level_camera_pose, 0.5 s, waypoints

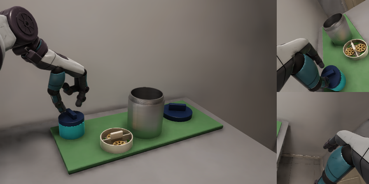R 585 94 578, 0 100 0, -2 0 100, 119, tips 21 -14 152, 30 130 154, 6 130 155. L -179 312 636, -1 100 7, -72 4 -70, 16, tips 21 -32 153, 23 -84 155, 9 -54 93. Base. Camera 423, 2 39 92, 100 -5 0
R646523395500600500498500600119t500500500i500500500m500500500 L455578409499600507428504430016t500500500i500500500m500500500 B500500500

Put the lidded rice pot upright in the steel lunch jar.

L456582408499600508438506422008t500495500i501506500m500501500
